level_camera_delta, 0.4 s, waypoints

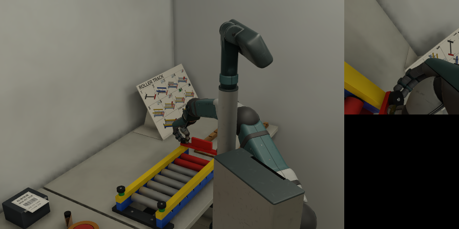R 31 850 1609, 20 96 19, -69 0 73, 23, tips 16 27 124, 24 65 125, 7 66 125. Base. Camera 955, -1 41 91, 100 2 0

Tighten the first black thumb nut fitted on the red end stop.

R501500501490522514484t502523493i499489497m499486495 B500500500
